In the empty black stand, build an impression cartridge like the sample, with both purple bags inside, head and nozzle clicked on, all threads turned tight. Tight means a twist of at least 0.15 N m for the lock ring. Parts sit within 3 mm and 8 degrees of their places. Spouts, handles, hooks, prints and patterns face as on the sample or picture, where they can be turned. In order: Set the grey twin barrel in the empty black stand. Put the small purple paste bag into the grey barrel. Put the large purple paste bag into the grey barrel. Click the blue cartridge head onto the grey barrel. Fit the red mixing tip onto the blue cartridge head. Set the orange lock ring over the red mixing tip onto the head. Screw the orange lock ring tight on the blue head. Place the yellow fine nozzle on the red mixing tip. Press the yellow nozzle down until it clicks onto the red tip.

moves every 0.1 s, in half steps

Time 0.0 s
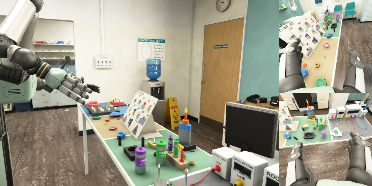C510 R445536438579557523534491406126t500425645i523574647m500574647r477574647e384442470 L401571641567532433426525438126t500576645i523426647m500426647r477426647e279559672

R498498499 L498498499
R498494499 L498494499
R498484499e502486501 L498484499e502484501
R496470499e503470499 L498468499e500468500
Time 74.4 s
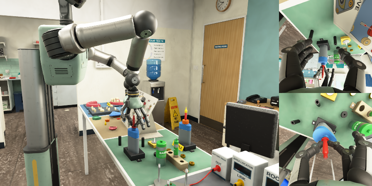C510 R492587501502600499581498442007t500486644i523578645m500511646r477577645e503470444 L487595552507586449599499513072t500546645i523456647m500456647r477456647e441506645

R497518497
R497520497
R499518497
hold
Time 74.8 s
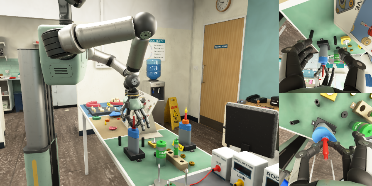C510 R492589501502600499581498442007t500486644i523578645m500511644r477577645e503471445 L487595552507586449599499513072t500546645i523456647m500456647r477456647e442506645

R497508497
R497500497
R497498497
hold
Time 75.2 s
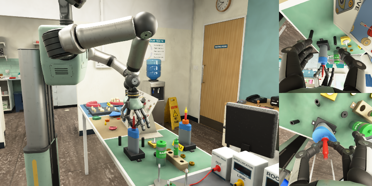C510 R492588501501600499581498442007t500486644i523578645m500511645r477577645e503471445 L487595552507586449599500513072t500546645i523456647m500456647r477456647e442506645

hold
Rt500507498m500489496 L483502519500496500500t500498500i500502500m500502500r500501500
R496502499t500503499m500496499 L470506544502490501500t500495500i500504500m500504500r500504500
Rt500500499m500501500 L457508568508476503500t500497500i500502500m500502500r500501500
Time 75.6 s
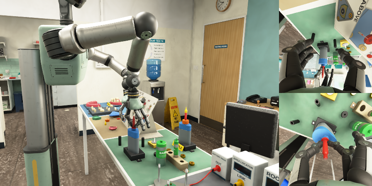C510 R492588501501600499581498442008t500485644i523578645m500511645r477577645e503471445 L483596559510586451598500519068t500544645i523458647m500458647r477458647e436505648

R496496499t500499500e499494504 L450510576511462504500t500499500r500501500
R499478497m500501500 L447512579513454505500
R499454497t500499500 L449512580513450505500t500496500i500502500m500502500r500502500
R499436497t500496500i500502499m500503500r500502499 L449512578513448507500t500499500i500501500m500501500r500501500
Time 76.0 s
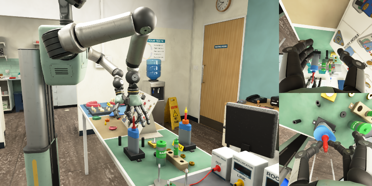C510 R492582501502600499581498442012t500484644i523578645m500514646r477577645e502467444 L472599577521591465586500551066t500542645i523459647m500459647r477459647e417501654

R499434496502504501500t500493500i500509496m500507500r500509495 L450514576512450508500t500498500
R512440489504520501500i500513493m500508500r500516491 L449514580513448511500t500495500i500503500m500503500r500503500
R526452481508538501500i500517490m500505501r500517490 L451514580512448513500t500499500i500501500m500501500r500501500
R531468477513550500500i500515490 L450516582511448512500
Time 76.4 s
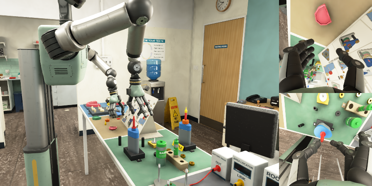C510 R495570499501600503569501427025t500478644i523593637m500521646r477593636e499459435 L462603595524595482560500580061t500540645i523461647m500461647r477460647e402495656

R530482475516554502500i500512491r500509493e482504430 L450516582508446513500
R528488476519556500500r500507494 L447516585507446515500
R525490477520556498500i500504497r500506495 L449516586507446515500t500501500
R527492478521554501500t500500501i500502498 L447518585505446517500
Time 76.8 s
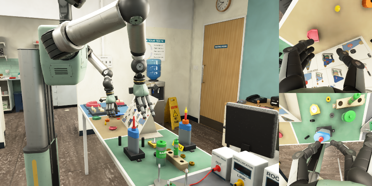C510 R502568495505599516533513407026t500477644i523602629m500521647r477601630e494461419 L450606615518598495523500597062t500540645i523461647m500461647r477460647e392490656

R529492476522554504500m500501500 L449518586502446518500
R530494475522554504500 L451518585502446518500e473492497
R528494474523554506500i500503497 L449520586500446517500
R528494476523554508500i500504496 L451522585499450515500
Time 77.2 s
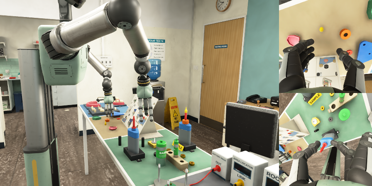C510 R509566490510595529493530405027t500477645i523599632m500522647r477602629e487467404 L439611634506600500482501598062t500541645i523461647m500460647r477460647e386487655

R528494476523556508500i500504496e464522445 L449526584497456514500
R527494478521554505500i500504496 L460526565499472510500
R528494476521554505500i500504496 L471524545501486504500
R528496476521556507500i500504496 L486514521
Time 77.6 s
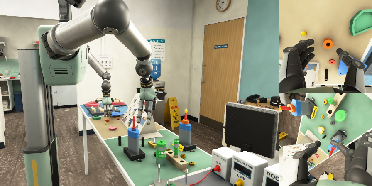C510 R516565485519590538454543422027t500477645i523599633m500522647r477602629e479473392 L431616647500600500464500593062t500541645i523461647m500460647r477460647e385486654

R530496475520556509500 L494504504500500500500
R530494475518558510500
R529494476515558512500e489504490
R529496478512558508500i500504496
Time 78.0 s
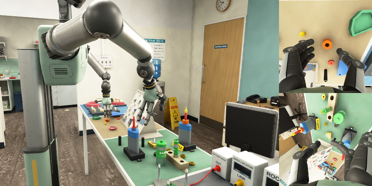C510 R523564481528588539423545455027t500477645i523598633m500522647r477602629e475476387 L431616647500600500465500593062t500541645i523461647m500460647r477460647e385486654

R529496478509556505500
R528498476507546505500
R527498478504530501500
R516498484502516501500i500504496
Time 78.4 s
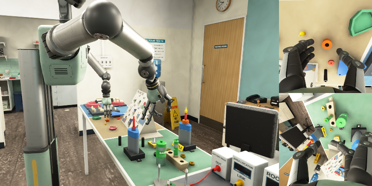C510 R529564476537587533412544481027t500477645i523598633m500522647r477602629e474477387 L431617647500600500465500594062t500541645i523461647m500460647r477460647e385486654

R505498493
hold
L498498499
Ri500504496 L498502499t500498500i500502500m500502500r500502500
L499520502t500495500i500505500m500505500r500505500
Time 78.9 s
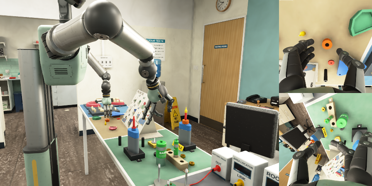C510 R530564476537587533412544482027t500477645i523598633m500522647r477602629e474477387 L431617647500600500465500594062t500541645i523461647m500461647r477460647e385486654

L500538506
L500544506t500495500i500505500m500505500r500505500
Ri500504496 L499542502t500495500i500505500m500505500r500505500
L500530500t500495500i500505500m500505500r500505500
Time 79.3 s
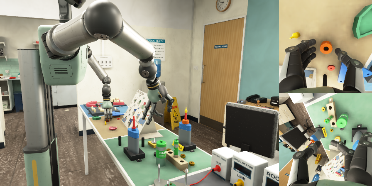C510 R530564476537587533412544482027t500477645i523598634m500522647r477602629e474477387 L432626648500600500465500594052t500535645i523467647m500466647r477466647e391491656

L496518499t500495500i500505500m500505500r500506500
L496508499t500494500i500505500m500505500r500506500
Ri500504496 Lt500494500i500505500m500505500r500506500
Lt500494500i500505500m500505500r500506500
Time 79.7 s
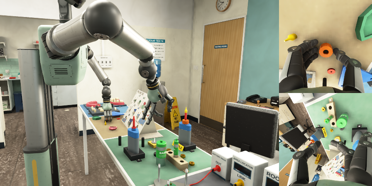C510 R530564476537587533412544482027t500477645i523597634m500522647r477602629e474477387 L432628648500600500465500594040t500530645i523472647m500472647r477473647e393492656

Lt500494500i500505500m500505500r500506500
Lt500494500i500505500m500505500r500506500
Ri500504497 Lt500499500i500505500m500501500r500506500
Li500505500r500506500
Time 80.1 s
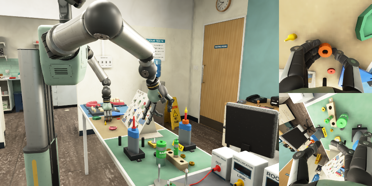C510 R530564476537587533412544482027t500477645i523597634m500522647r477602629e474477387 L432628648500600500465500594034t500526646i523478647m500474647r477480647e393492656

Li500505500m500500499r500506499
Ri500504496 Li500505500r500506499
Li500505500r500506500
Ri500504497 Li500505500
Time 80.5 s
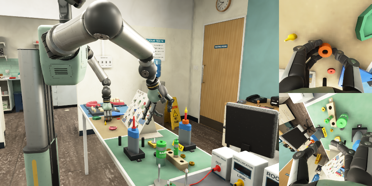C510 R530564476537587533412544482027t500477645i523599632m500522647r477602629e474477387 L432628648500600500465500594035t500526646i523484647m500473646r477486646e393492656

Ri500502498 Li500505500r500505500
Ri500504496 Li500505500r500506500
Ri500502498 Li500505500r500506500
Li500506499r500506499
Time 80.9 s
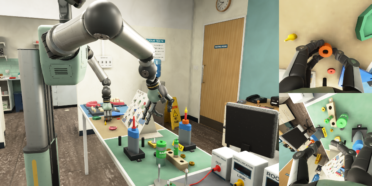C510 R530564476537587533412544482027t500477645i523602629m500522647r477602629e474477387 L432628648500600500465500594035t500527646i523488647m500474646r477491647e393492656

Lt500494499i500502499m500501500r500502499
Lt500489497i500503499m500504500r500503498
Lt500484495i500504498m500506499r500505497
Li500506497r500507497
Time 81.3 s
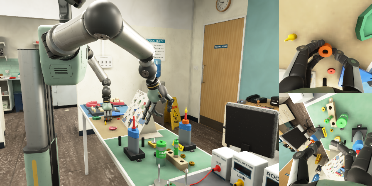C510 R530564476537587533412544482027t500477645i523603629m500522647r477602629e474477387 L432628648500600500465500594033t500525645i523489647m500475646r477491647e393492656

Lt500488496i500507497
Lm500506498
Lt500490498i500506498m500505499r500506498
Lt500490497
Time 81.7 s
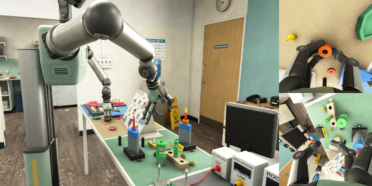C510 R530564476537587533412544482027t500477645i523603629m500522647r477602629e474477387 L432628648500600500465500594032t500525645i523489647m500475646r477491647e393492656

hold
R499498496 L501496496
R509488482500504500500 L509478486
R519474464500508500500 L522460474503498499500
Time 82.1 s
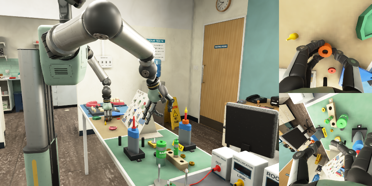C510 R531563475537587532412544483027t500477645i523603629m500522647r477602629e474477386 L433627647500600500465500594032t500525645i523489647m500475646r477491647e392491656

R522460444500514500500 L539452450505496498500
R515452427500520500500 L552454429508496496500
R506446422500522500500e449488465 L558456421509494493500
R497446425500520500500 L559458417510490489500
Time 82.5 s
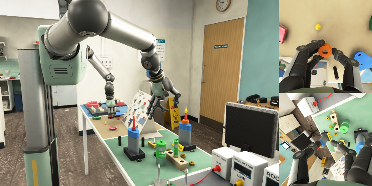C510 R534553460541587527410544495027t500477645i523603629m500522647r477602629e464475380 L444617634504600505461497592032t500525645i523489647m500475646r477491647e395492656

R487456440500514500500 L554458417511490487500
R482470460500510500500 L553460417510490484500
R488484479 L553460415507490481500
L551460414503490480500
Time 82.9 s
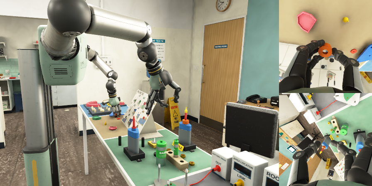C510 R532546451543587524410544502027t500477645i523603629m500522647r477602629e456476375 L456608616515598513454495589032t500525645i523489647m500475646r477491647e405497656

L549460413498490480500e576524489
L547462415496490482500
L548460413493490485500
L544462412489492490500
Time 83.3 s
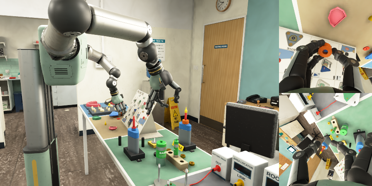C510 R532546451543587524410544502027t500477645i523603629m500522647r477602629e456476375 L467600597527596512448504585032t500525645i523489647m500475646r477491647e422502653

L542460411486492493500
L541460408484490497500e606506459
L538462410485490499500e615484449
L537462411487492500500e619458440
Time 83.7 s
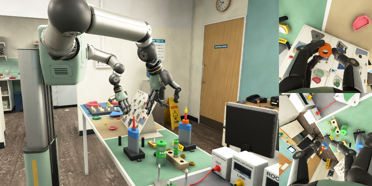C510 R532546451543587524410544502027t500477645i523603629m500522647r477602629e456476375 L477592577530595503443515580032t500525645i523489647m500475646r477491647e445503644

L536462411487492502500e611440431
L532460408488490504500e608430421
L530462409488490509500e595428417
Re504500501 L529460404490490511500e579432409
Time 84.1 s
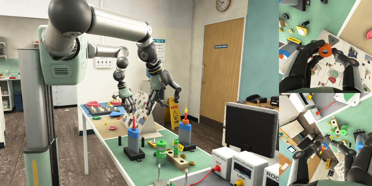C510 R532547451543587524410544502027t500477645i523603629m500522647r477602629e456476375 L485584557527596496437521575032t500525645i523489647m500475646r477491647e468489627

L527460406495490515500m500506498e568450409
L525460405496492518500e558442402
L521466404497490520500e548450398
L519464403500490519500m500505499e540468398
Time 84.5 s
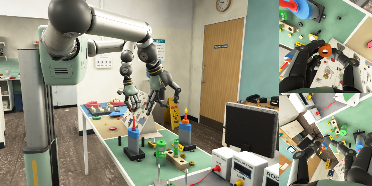C510 R532547451543587524410544502027t500477645i523603629m500522647r477602629e456476375 L491576536515599495429514569032t500525645i523489647m500475646r477491647e481477606

L515464397502490518500e536466392
L509468401505490517500e526460388
L505472400504492512500e518470388
L501478401503496510500e510476387
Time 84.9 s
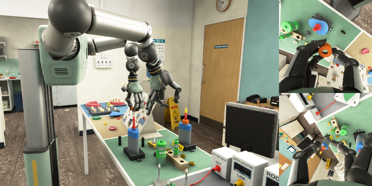C510 R532547451543587524410544502027t500477645i523603629m500522647r477602629e456476375 L494569513503600498423503564032t500525645i523489647m500475646r477491647e488469581

L497494423502498505500e502478410
L495508447e500494434
L493510476
hold
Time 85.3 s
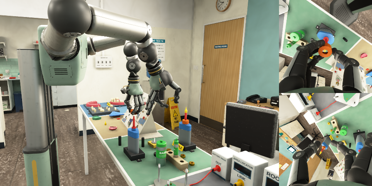C510 R532547450543587524410544502027t500477645i523603629m500522647r477602629e456476375 L493569500500600500423500563032t500525645i523489647m500475646r477491647e488467567

hold
hold
L498498499500500500500
hold
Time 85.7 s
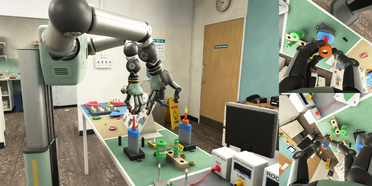C510 R532546451543587524410544502027t500477645i523603629m500522647r477602629e456476375 L493569500500600500423501563032t500525645i523489647m500475646r477491647e488467567

L496504501
L494514504
L496524505
L496536505
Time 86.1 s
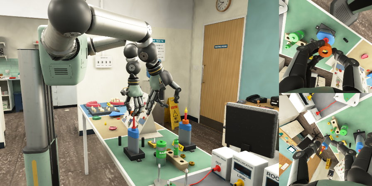C510 R532547451543587524410544502027t500477645i523603629m500522647r477602629e456476375 L493572500500600500423500563032t500525645i523489647m500475646r477491647e488469567

L497542503
L497544501
L500542500
L497542501e503524491
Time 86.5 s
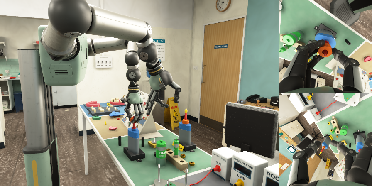C510 R532547451543587524410544502027t500477645i523603629m500522647r477602629e456476375 L493582500500600500423500563032t500525645i523489647m500475646r477491647e489476565

L497536501
L497528501
L497522501
L497518501
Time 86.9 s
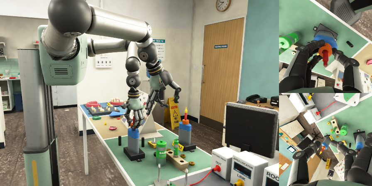C510 R532547451543587524410544502027t500477645i523603629m500522647r477602629e456476375 L493589500500600500423500563032t500525645i523489647m500475646r477492647e490480564

L497510501500518500500
L497504501500548500500
L497500501500576500500i500505498e496474486
L497500501500596500500t500488497m500506499r500506497
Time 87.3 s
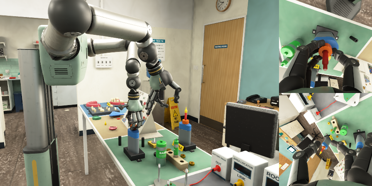C510 R532547451543587524410544502027t500477645i523603629m500522647r477602629e456476375 L493590500500600500447500585032t500525645i523490647m500475646r477492647e490478562

L499500504500606500500t500487496i500506498m500507498r500507497
L499500504502608501500t500486496e493466478
L499500504502608501500
L499500504500608500500e496488488
